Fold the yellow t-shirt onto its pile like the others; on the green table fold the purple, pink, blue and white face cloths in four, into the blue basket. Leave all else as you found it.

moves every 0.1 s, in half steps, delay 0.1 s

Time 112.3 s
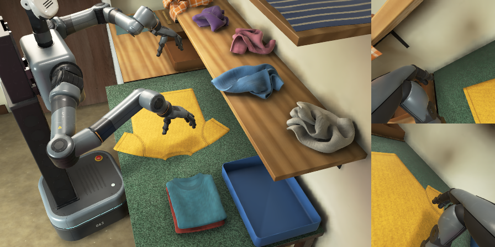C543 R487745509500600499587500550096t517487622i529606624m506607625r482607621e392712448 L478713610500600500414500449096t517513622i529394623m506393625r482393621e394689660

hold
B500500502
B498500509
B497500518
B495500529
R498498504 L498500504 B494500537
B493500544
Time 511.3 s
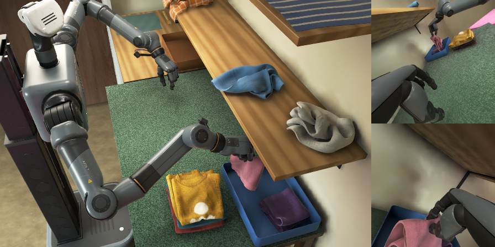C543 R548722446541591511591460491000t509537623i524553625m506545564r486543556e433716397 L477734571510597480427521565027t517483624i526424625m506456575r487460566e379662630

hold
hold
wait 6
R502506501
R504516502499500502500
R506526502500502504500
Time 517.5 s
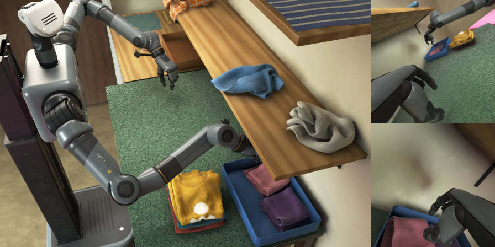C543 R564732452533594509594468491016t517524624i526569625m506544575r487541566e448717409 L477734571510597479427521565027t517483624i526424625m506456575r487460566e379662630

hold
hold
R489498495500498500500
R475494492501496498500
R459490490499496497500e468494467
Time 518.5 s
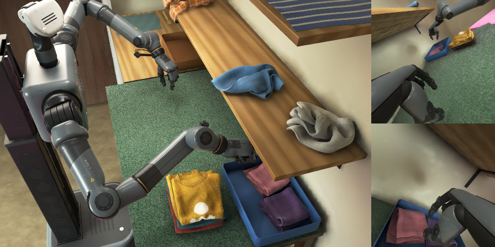C543 R547727448536593509593464498016t517524624i526569625m506544575r487541566e433715397 L477734571510597479427521565027t517483624i526424625m506456575r487460566e379662630

R429462484497490497500
R431458483494490498500
R435454484493492497500
R439448486494492498500
R444442488494490498500
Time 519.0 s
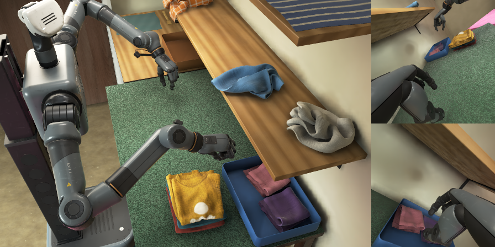C543 R528716444539592509592461508016t517524624i526569625m506544575r487541566e417710387 L477734571510597479427521565027t517483624i526424625m506456575r487460566e379662630

R454436490493490497500
R468428493494490498500e490472487
R479422498498490499500e505470489
R487420499500490500500
R491420501501490498500
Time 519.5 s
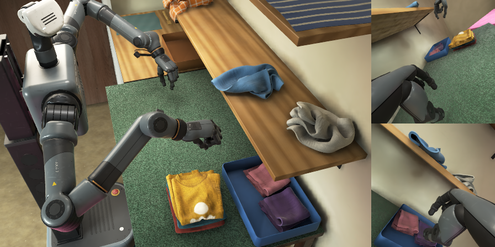C543 R517697442540591508589459518016t517524624i526569625m506544575r487541566e411703383 L477734571510597479427521565027t517483624i526424625m506456575r487460566e379662630

R494428500499492497500
R496438500500494500500
R498454499500496500500
R500470500
R500484500
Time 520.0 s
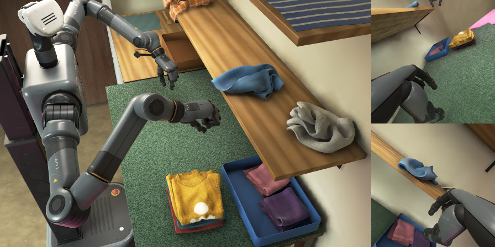C543 R515679442540591511587458525016t517524624i526569625m506544575r487541566e417697383 L477734571510597479427521565027t517483624i526424625m506456575r487460566e379662630

hold
hold
R500500500
R500500500500498500500
Re513520510
Re527542519
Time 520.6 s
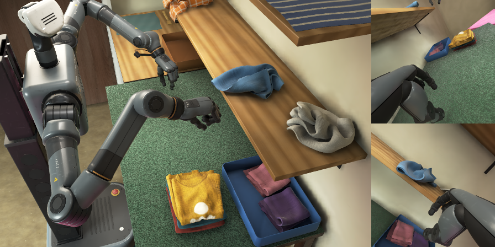C543 R515677442540591511587458525016t517524624i526569625m506544575r487541566e418696382 L477734571510597480427521565027t517483624i526424625m506456575r487460566e379662630

Re534550527
Re537550532
R499498502e538550535
Re539544537
R502488501497498501500
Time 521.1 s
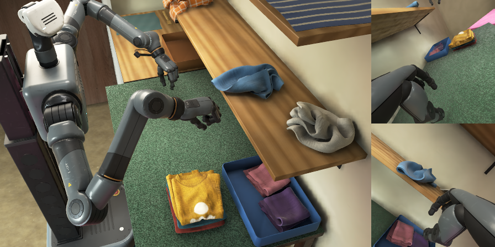C543 R515677442541591512587458525016t517524624i526569625m506544575r487541566e427709390 L477734571510597480427521565027t517483624i526424625m506456575r487460566e379662630

R502476501497496501500e524488505
R499462502495494502500e528470501
R503448503492492503500e534452496
R507434509490488504500e536428491
R510426513487484505500
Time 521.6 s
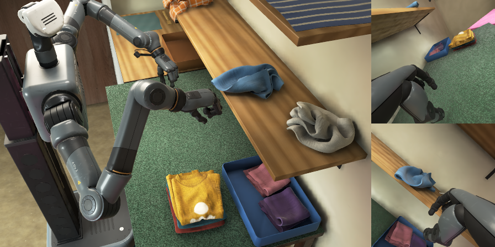C543 R515669442538592510587461531016t517524624i526569625m506544575r487541566e435705393 L477734571510597480427521565027t517483624i526424625m506456575r487460566e379662630

R512428518484480507500
R517436522484478507500
R523444529484480507500
R530448538483480506500
R537454543483478506500
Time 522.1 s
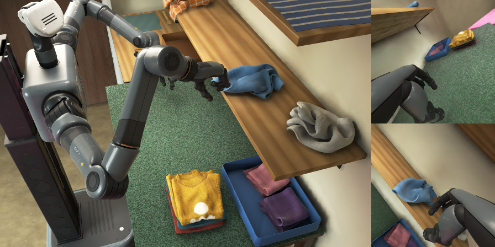C543 R520651448531595503582472551016t517524624i526569625m506544575r487541566e444679393 L477734571510597480427521565027t517483624i526424625m506456575r487460566e379662630

R539462546483478506500
R544472550483478506500
R546480551483478504500
R548488552481480503500
R551496551480480501500
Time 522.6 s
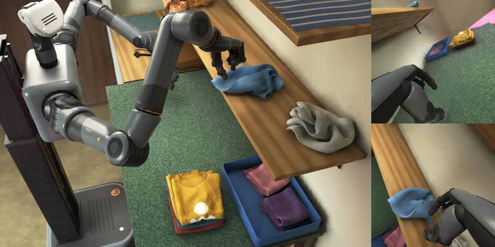C543 R531642460524597492570488570016t517524624i526569625m506544575r487541566e459664408 L477734571510597480427521565027t517483624i526424625m506456575r487460566e379662630

R557500551481478499500
R561502551480480501500
R563506552480480501500
R563508552483482500500
R557510545486484498500
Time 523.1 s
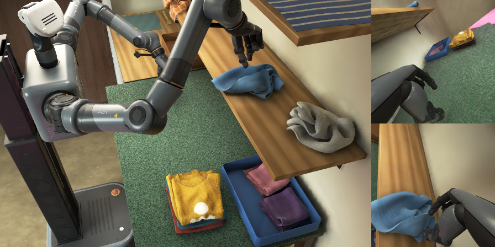C543 R547642473525594478555505583016t517524624i526569625m506544575r487541566e470656430 L477734571510597480427521565027t517483624i526424625m506456575r487460566e379662630

R548510535488488497500
R538508524492490499500
R526506517496494500500
R513504510498498499500
R506502502
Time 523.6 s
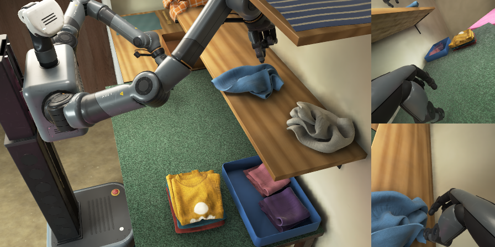C543 R559645482527592472545514588016t517524624i526569625m506544575r487541566e472648449 L477734571510597480427521565027t517483624i526424625m506456575r487460566e379662630

hold
hold
R497506497t500502500i500499500
R493514495t500503500i500498500
R491520490t500508498i499493498m500500498r500500499
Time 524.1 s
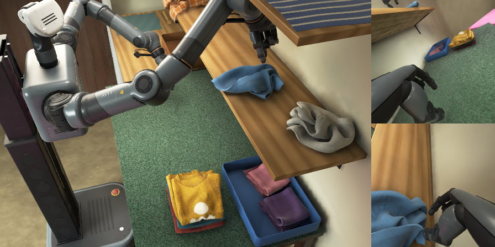C543 R559645482527592471545514588016t517524624i526569625m506544575r487541566e472649449 L477734571510597479427521565027t517483624i526424625m506456575r487460566e379662630

R493524486t500502500i500499500m500500499r500500501
R495528487t500506499i499495499m500500499r500500499
R500528489500498500500t500497501i500502501m500500501r500500501e499520470
R505528489
R506526490
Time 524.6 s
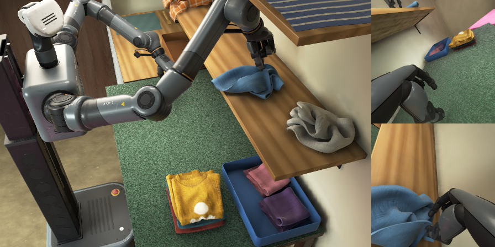C543 R558652479528592471545514588007t517530623i525564624m506544574r487541566e473656440 L477734571510597479427521565027t517483624i526424625m506456575r487460566e379662630

R506524491
R504516495
R503508497
hold
R500500500
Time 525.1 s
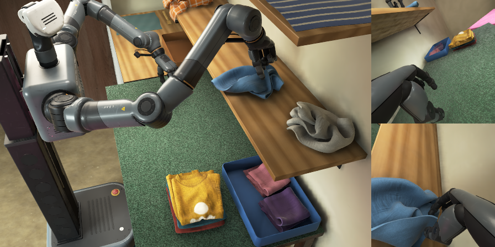C543 R560657477528592471545514588012t517526624i525566625m506544575r487541567e473659437 L477734571510597479427521565027t517483624i526424625m506456575r487460566e379662630

hold
Rt500504500i500498500
Rt500506500i500496500
hold
Rt500505500i500496500
Rt500505500i500496500
Ri500496500
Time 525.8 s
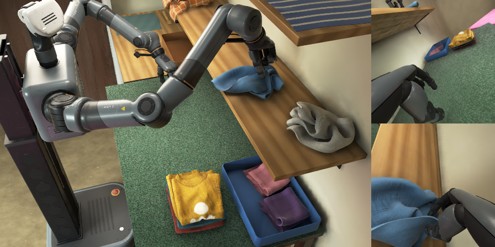C543 R560658477528592471545514588004t517532624i525562625m506544575r487541567e473659437 L477734571510597479427521565027t517483624i526424625m506456575r487460566e379662630

Rt500505500i500495500
Rt500505500i500495500
Rt500505500i500495500
Rt500505500i500495500
Rt500506500i500494500
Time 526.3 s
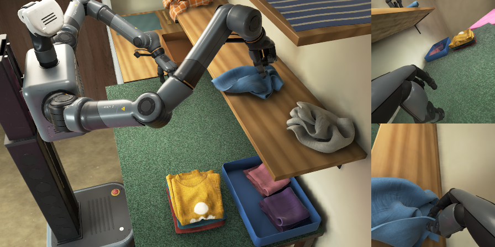C543 R560657477528592471545514588000t517538624i524556625m506544575r487541567e473659437 L477734571510597480427521565027t517483624i526424625m506456575r487460566e379662630

Rt500507499i499493499
Rt500507499i499492498
Rt500508497
Rt502515495i499486495m500500498r500500498
Rt502521493i498480492m500500497r500500497
Rt503522492i498480491
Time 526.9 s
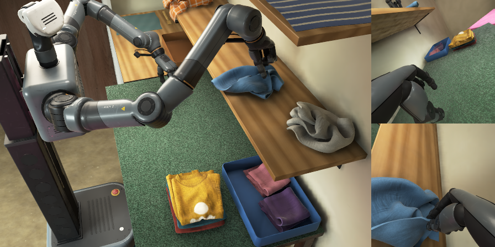C543 R560657477528592471545514588000t516540625i524554626m506544574r487541566e473659437 L477734571510597480427521565027t517483624i526424625m506456575r487460566e379662630

Rm500500497r500500497
Rm500500497r500500497
Rm500500497
Rm500500497r500500497
Rm500500497
